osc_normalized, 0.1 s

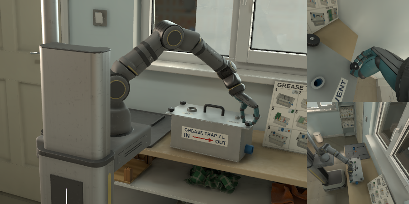R 416 -402 171, 1 0 -100, -26 -96 0, 22, tips 12 22 104, 18 57 105, 4 56 105. Base. Camera -1167 -706 692, 88 39 -28, 42 -91 3

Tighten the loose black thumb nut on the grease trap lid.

[0.002, 0.000, -0.004, 0.003, 0.002, 0.256, 0.40, 0.000, 0.000, 0.000, 0.000, 0.000, 0.000, 0.000, 0.000, 0.000, 0.000, 0.000, 0.000]
